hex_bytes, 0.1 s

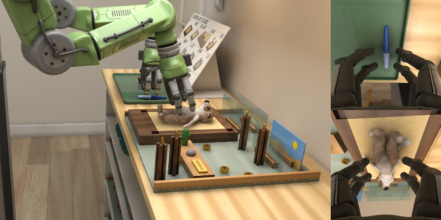R 71 365 1066, 30 95 7, -22 0 97, 64, tips 18 -40 147, 18 40 147, -18 40 147, -18 -40 147. L -26 410 1337, -2 100 0, 23 0 -97, 41, tips 18 26 146, 18 -30 146, -18 -25 146, -18 25 146. Base. Camera 455, 2 34 94, 100 -7 0

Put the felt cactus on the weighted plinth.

7F37FA7D58008008007E080080080080080080080080080080080080083278976E800800800B7F800800800800800800800800800800800800800800800
